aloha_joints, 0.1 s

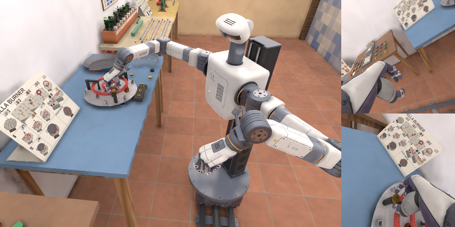R joints 92 68 -85 99 73 -65 32, 602 -372 115, 0 0 -100, 100 2 0, 15, tips 10 25 125, 21 66 126, 7 45 70, -10 42 62, -21 41 56. L joints 84 95 -55 116 102 -78 5, 420 410 223, 0 -1 -100, -94 34 0, 25, tips 15 -27 124, 24 -67 126, 7 -67 126, -10 -40 66, -21 -40 60. Torso joints 564. Base. Camera 709 778 819, -30 -72 -63, -92 39 -1
[1.470, 1.655, -0.968, 2.033, 1.773, -1.367, 0.086, 0.26, 0.015, -0.027, 0.124, 0.024, -0.067, 0.126, 0.007, -0.067, 0.126, -0.010, -0.040, 0.066, -0.021, -0.040, 0.060, 1.609, 1.192, -1.485, 1.721, 1.278, -1.130, 0.565, 0.16, 0.010, 0.025, 0.125, 0.021, 0.066, 0.126, 0.007, 0.045, 0.070, -0.010, 0.042, 0.062, -0.021, 0.041, 0.056, 0.564, 0.000, 0.000, 0.000]

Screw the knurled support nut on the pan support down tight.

[1.469, 1.655, -0.968, 2.032, 1.773, -1.367, 0.086, 0.26, 0.015, -0.026, 0.125, 0.024, -0.067, 0.126, 0.007, -0.067, 0.126, -0.010, -0.040, 0.066, -0.022, -0.040, 0.059, 1.609, 1.192, -1.485, 1.721, 1.278, -1.130, 0.565, 0.05, -0.001, 0.033, 0.125, 0.031, 0.059, 0.126, 0.007, 0.045, 0.069, -0.010, 0.042, 0.062, -0.021, 0.041, 0.056, 0.564, 0.000, 0.000, 0.000]
